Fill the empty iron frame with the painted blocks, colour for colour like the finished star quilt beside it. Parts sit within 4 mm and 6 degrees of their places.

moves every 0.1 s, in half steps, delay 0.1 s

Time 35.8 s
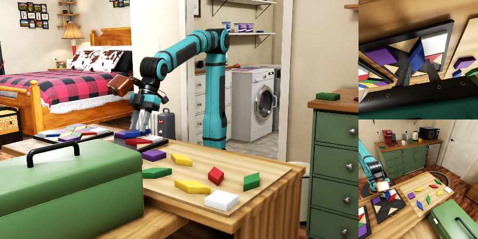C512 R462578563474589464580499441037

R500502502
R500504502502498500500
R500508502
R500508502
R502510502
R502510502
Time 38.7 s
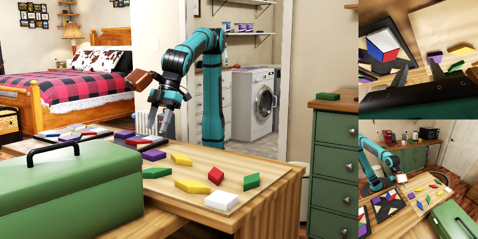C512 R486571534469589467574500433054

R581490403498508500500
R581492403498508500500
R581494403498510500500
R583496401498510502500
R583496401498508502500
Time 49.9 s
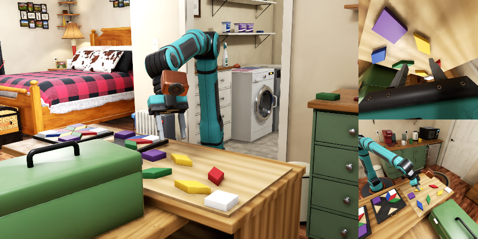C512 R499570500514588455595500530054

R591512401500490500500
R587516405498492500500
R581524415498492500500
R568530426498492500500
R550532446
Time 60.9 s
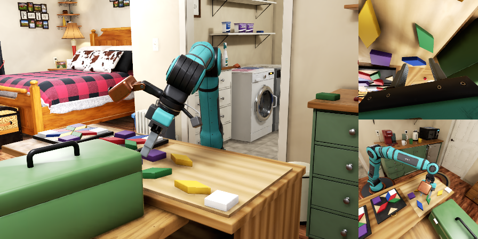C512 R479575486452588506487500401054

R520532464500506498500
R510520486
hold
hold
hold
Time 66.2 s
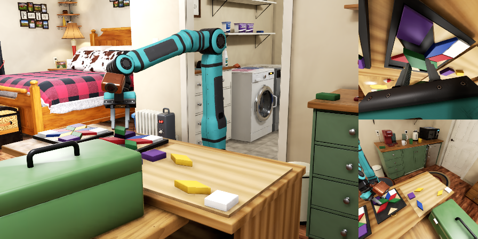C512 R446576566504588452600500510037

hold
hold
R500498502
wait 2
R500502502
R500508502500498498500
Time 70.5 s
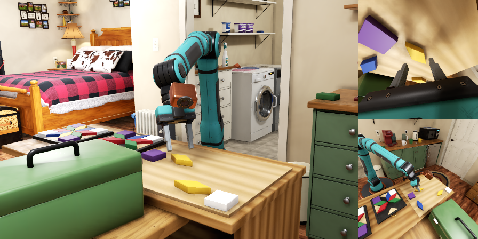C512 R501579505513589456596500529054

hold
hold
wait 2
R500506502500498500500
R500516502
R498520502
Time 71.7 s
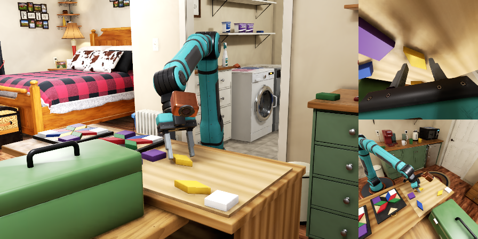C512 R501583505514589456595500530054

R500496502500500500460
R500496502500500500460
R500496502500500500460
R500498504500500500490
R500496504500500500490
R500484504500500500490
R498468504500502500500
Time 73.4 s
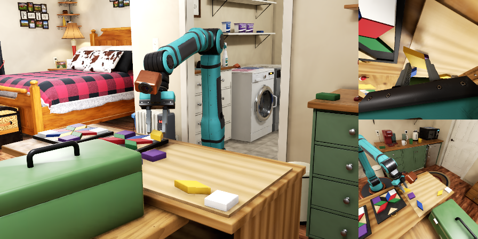C512 R478571536493589454599499483037

R413504617502546502500
R415510615502546502500
R421516608502544502500
R431520596502538502500
R450524572502530500500
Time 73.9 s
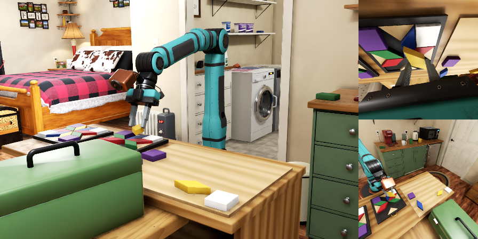C512 R460573561478589459588499452037

R466526550502522500500
R482518526500514502500
R494510512500506502500
hold
hold
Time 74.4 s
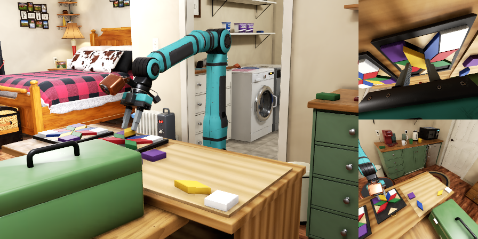C512 R454578569473589463581500441037

hold
R500500500
R500504500
R500508500
R502510502
R502510502
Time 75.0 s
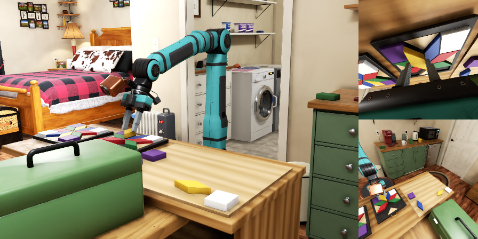C512 R454579569473589463581500441037

R502510502
R502510502
R500510502
hold
R500502502
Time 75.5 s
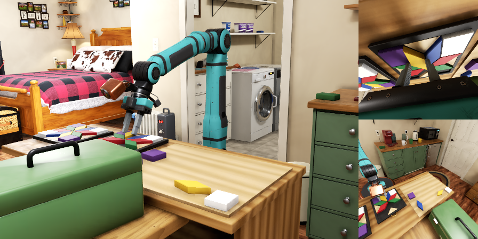C512 R454582569473589463581500441037

hold
hold
R502498500500500500534
hold
hold
hold
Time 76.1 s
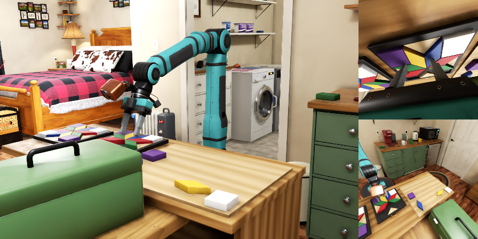C512 R454582569473589463581500441071

hold
hold
R502484502
R502470498500502500500
R510454484
R518448462500504500500
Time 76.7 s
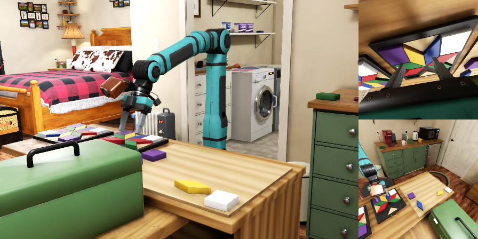C512 R454578568473589463580500440071

R532450434500506500500
R545458410500508500500
R553470394500508500500
R557478388498508502500
R555488388498508502500
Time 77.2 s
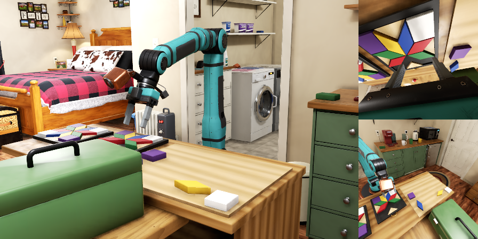C512 R463570549471589465577501436071

R557496388498508500500
R555506388498508500500
R555516392498508500500
R549528404498508500500
R540536420498506500500
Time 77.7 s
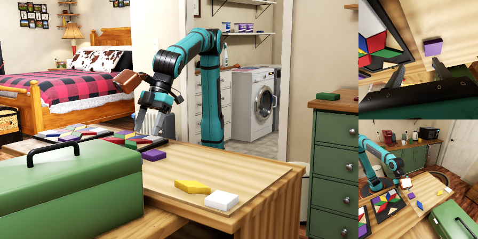C512 R475572525468588466573501431071

R526538444498506500500
R516536468
R508524490
R502510500
hold
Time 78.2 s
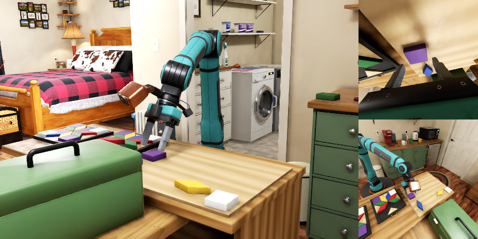C512 R479579517467588467571500429071

hold
hold
R500508502
R500518502
R500524502
R500520502
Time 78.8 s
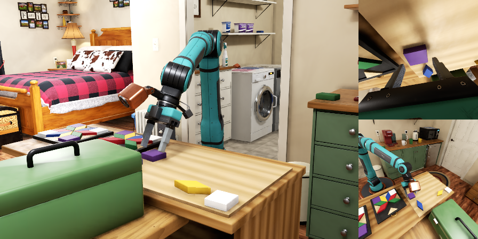C512 R479582517467588467571500429071

hold
R500504502
hold
hold
R500498504500502500460
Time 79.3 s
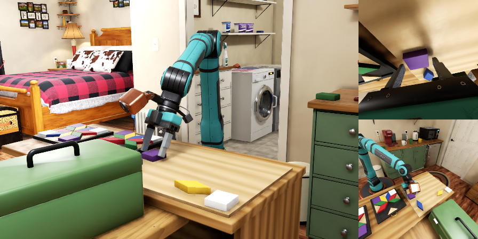C512 R479584517467588467571500429071

R500496504500502500460
R502496502500500500460
R502496502500500500490
R500490502500500500490
R500480504500500500490
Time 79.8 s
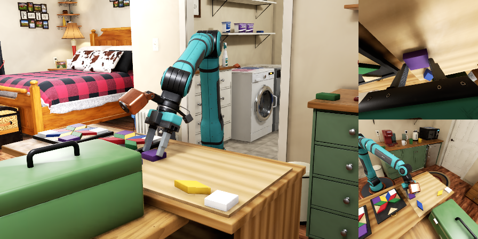C512 R479584517467588467571500429053

R496462506
R490446510500496500500
R472440522500494500500
R446446538500490500500
R424462556498488500500
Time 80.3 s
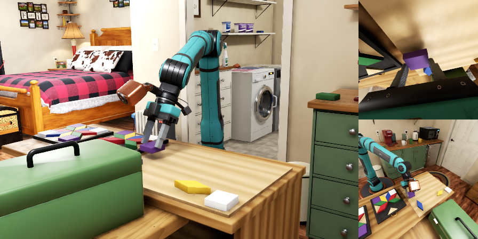C512 R476575519467588467572500431053

R410478563498486500500
R414498563500486500500
R422514556500488500500
R440526544500490500500
R460530530
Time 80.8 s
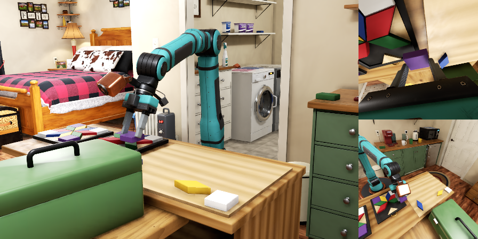C512 R458574531472588463579500438053

R480526516500496502500
R492514508
hold
hold
hold
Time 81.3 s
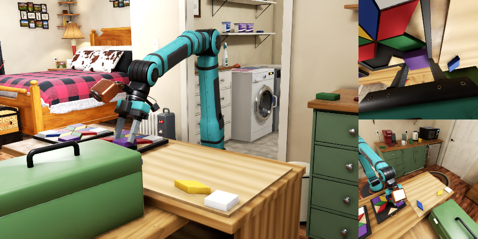C512 R454578534472588462580500440053

R502504502
R502510502500498498500
R502516502
R500518502
R500518502
R500516502
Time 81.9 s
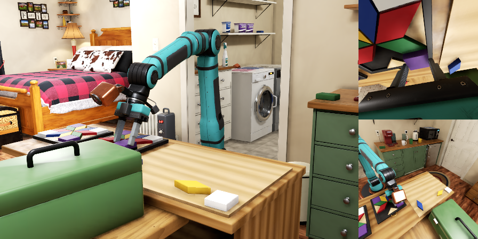C512 R454582534473589462581500441053

R502510502
R502506502
R502502502
hold
hold
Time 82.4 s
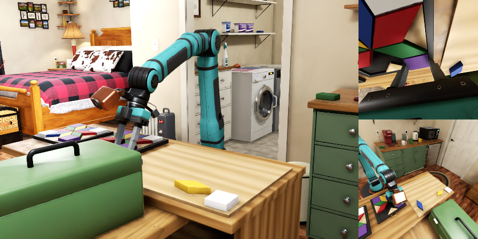C512 R454584533473588462581500441053

hold
R502498502500500500510
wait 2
R500496502
R500494502
R500484502
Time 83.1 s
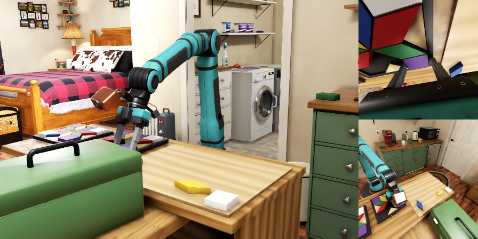C512 R455584533473589462581500441063

R500472502
R502452494500496500500
R506438480500492502500
R512436448498488502500
R520444420498486500500
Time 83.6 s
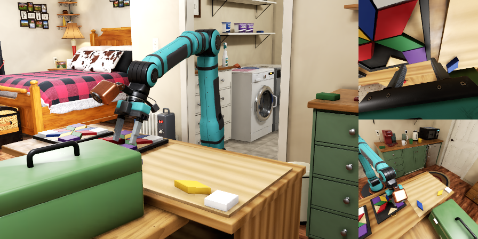C512 R455576531473588462582500443063

R525460396498484500500
R527478388500482500500
R529494386498482500500
R529510388498482500500
R525526402498482500500
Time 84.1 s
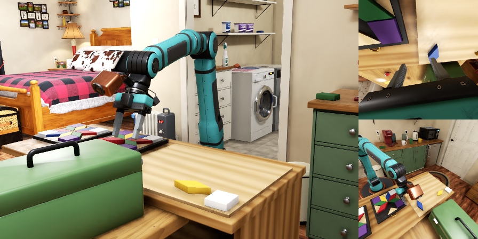C512 R460570508478588458589500454063

R518538420498484500500
R512542448498488500500
R508536472498492500500
R504522492
R502508500498498500500
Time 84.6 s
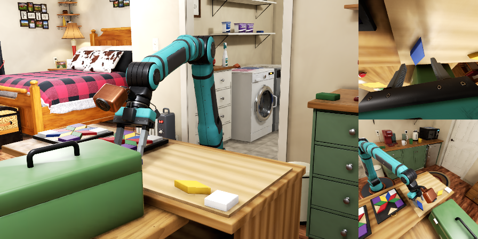C512 R464579494482588456593500463063

hold
hold
hold
R498508502500500500491
R498520502
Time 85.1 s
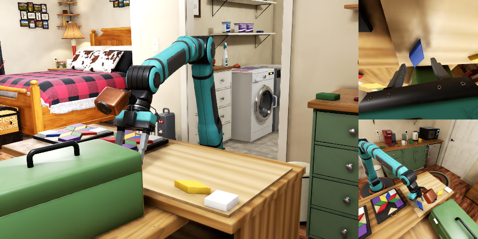C512 R464580494482588456593500463054

R498526502
R500522502
hold
hold
hold
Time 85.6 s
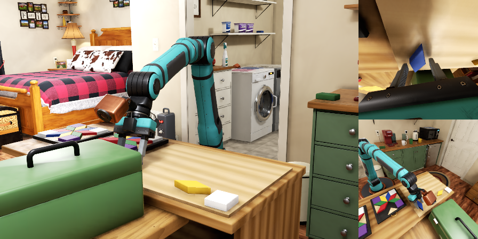C512 R464584494482588456593500463054

R500498502500500500460
R500498502500500500460
R500498502500500500460
R500496504500500500490
R500494504500500500490
R500484504500500500490
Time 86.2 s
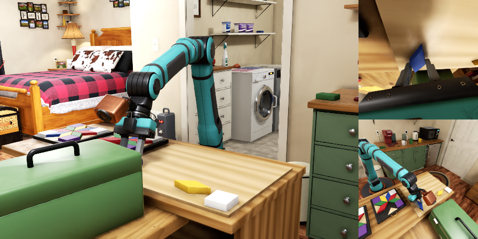C512 R464584494482588456593500463037

R500470504
R494452516498502500500
R486442536498504500500
R472446570498510500500
R461458598500512500500
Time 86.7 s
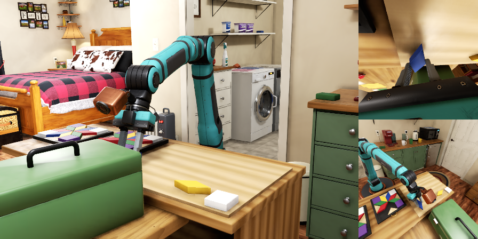C512 R462577497482588455593500462037

R453472618500516500500
R451482624502516500500
R451490626502516500500
R449496626502516500500
R449502626500516502500
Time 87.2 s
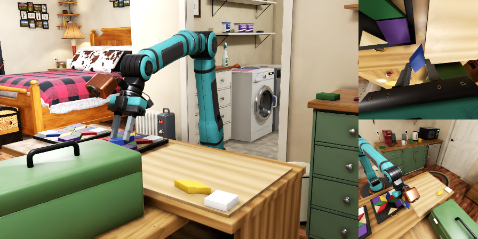C512 R452572522477588458588499452037

R451506624500516502500
R455512614500514502500
R459518598502512500500
R472524572502510500500
R482528548
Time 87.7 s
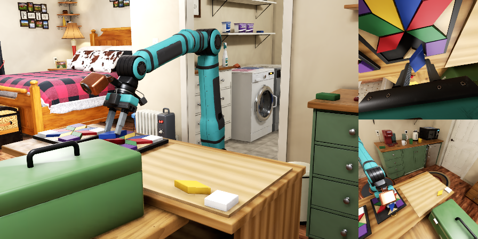C512 R442575546473588460582500443037

R492520524500504500500
hold
hold
R502496502
hold
hold
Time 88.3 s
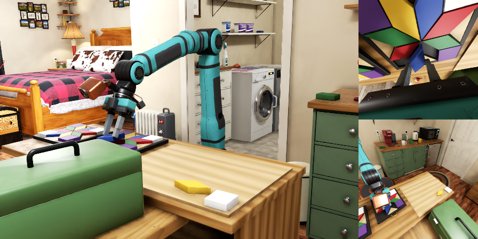C512 R441578550472588461581500441037

hold
R500504502
R500510502
R500516502
R502518502
R502516502
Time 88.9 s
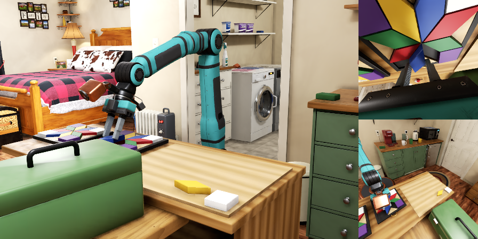C512 R441581550472588461581500441037

R500514502
R500510502
R498508502
hold
hold
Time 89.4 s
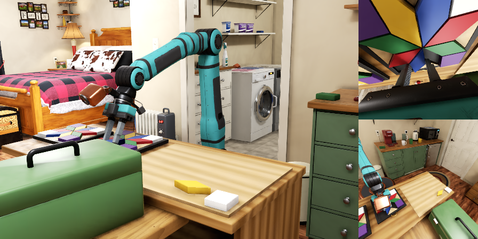C512 R440584550472588461581500441037

hold
hold
R502498502500500500517
hold
hold
R500498502
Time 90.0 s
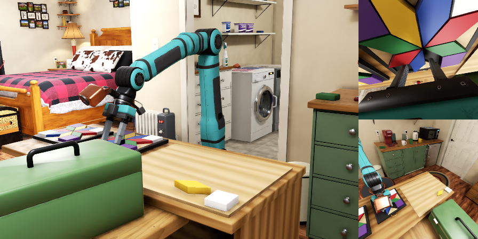C512 R440584550472588461581500441054

R500490502
R500476502
R508460492500496500500
R520448474500488500500
R540446446500476502500
R561452418500466500500
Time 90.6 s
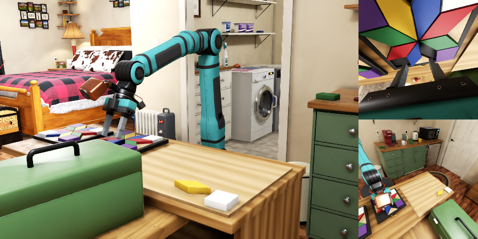C512 R443576546474588460584500446054

R575462396498460500500
R581472385498456500500
R583478383498456500500
R585484383498456500500
R587488385498456498500
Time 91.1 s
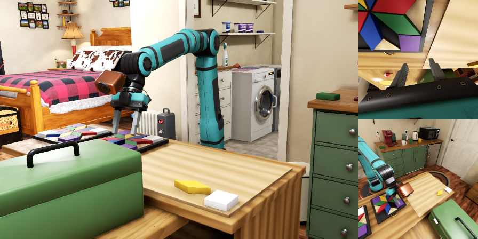C512 R460570522487588454597501474054

R587492385498456498500
R585494385498456498500
R583494385498458498500
R585498385498458498500
R585500385498458498500
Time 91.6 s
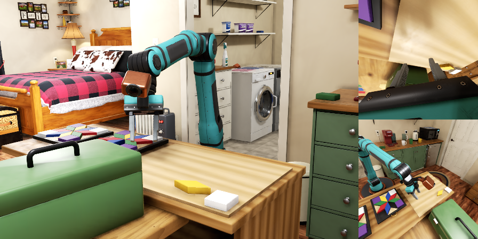C512 R478569497503588452600500507054

R585504385498456498500
R585508385498456498500
R583512387498456498500
R583516389498458498500
R577520394498460498500
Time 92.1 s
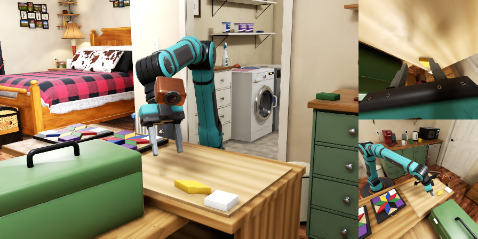C512 R496572471519588455592500538054

R571526404498462498500
R556530426498468498500
R540532450498476498500
R520524474498486500500
R508512490
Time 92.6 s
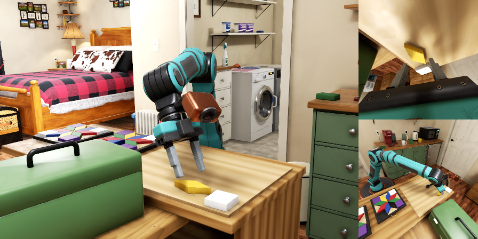C512 R508579456529587460582500558054

hold
hold
hold
R502506502500498498500
R502516502
R500520502
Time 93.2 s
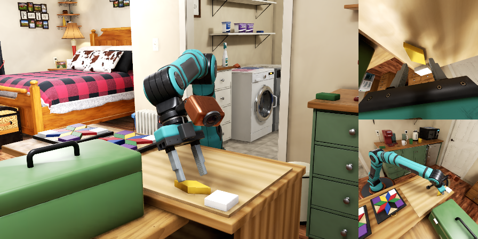C512 R508580455529587460581500559054

R500518504
R500508504
hold
hold
hold
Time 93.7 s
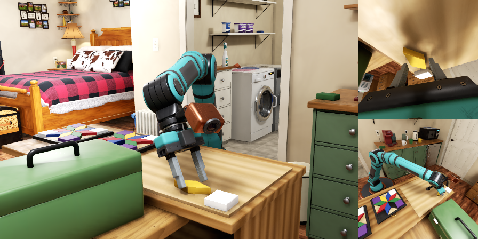C512 R508583455530587460581499559054

R500496502500500500460
R500496502500500500460
R500496502500500500460
R500496502500500500490
R500490502500500500490
R500476504500500500490
R494462512500504500500
